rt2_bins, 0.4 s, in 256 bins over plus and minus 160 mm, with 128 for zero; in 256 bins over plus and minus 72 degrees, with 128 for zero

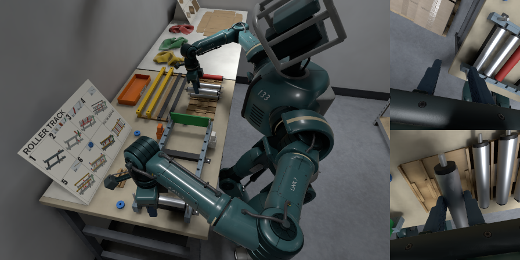R 321 -365 105, -20 4 -98, -20 -98 0, 29. L 448 344 232, 0 0 -100, 0 -100 0, 45. Base. Camera 338 681 843, 0 -71 -70, -100 0 0

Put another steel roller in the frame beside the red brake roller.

0 148 200 161 128 128 128 213 128 128 128 128 128 128 151 128 128 128
